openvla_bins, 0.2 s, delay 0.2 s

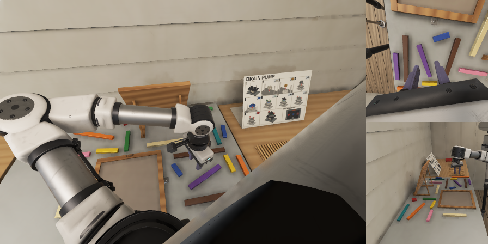R 46 148 549, 1 68 73, -50 -63 59, 38. Base. Camera 658, 0 -68 -73

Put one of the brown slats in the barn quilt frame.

151 155 129 128 144 144 88 128 128 128
